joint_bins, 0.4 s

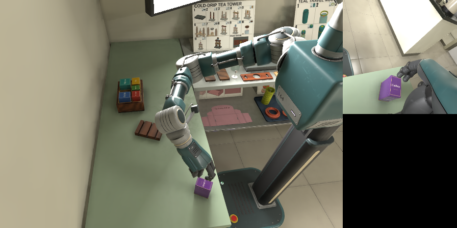R joints 66 19 -73 95 100 -83 -60, 404 98 126, -2 -3 -100, -67 75 -1, 73, tips 15 3 124, 24 91 125, 6 91 125, -10 40 66, -21 39 59. Torso joints 706. Base. Camera 544 430 787, -10 -66 -74, -99 15 0

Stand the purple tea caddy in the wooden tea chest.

131 101 122 111 133 109 90 194 128 128 128 128 128 128 128 128 128 128 128 128 128 128 128 128 128 128 128
